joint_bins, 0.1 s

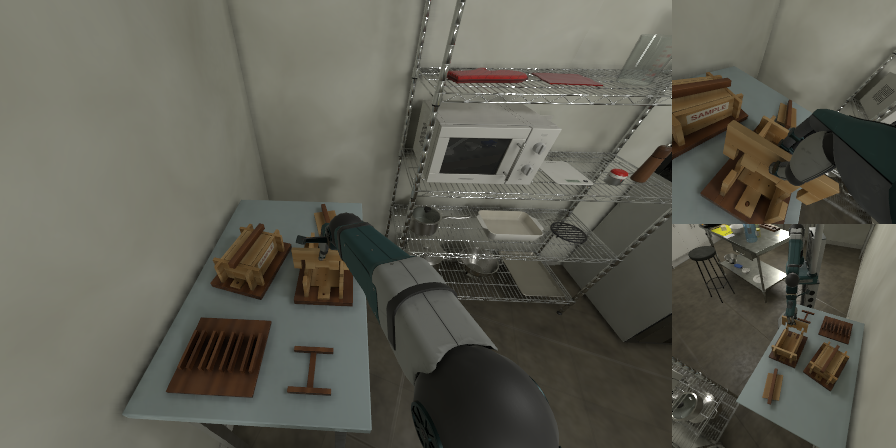R joints -81 42 72 27 24, 152 718 1058, -23 12 -97, 48 88 0, 7, tips 15 34 124, 21 56 126, 4 56 125. Torso joints 649. Base. Head 65 41. Camera -25 249 1609, 32 68 -66, 90 -43 0

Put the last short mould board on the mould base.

128 129 129 126 127 0 128 128 128 128 128 128 128 128 128 128 128 128 128 128 128
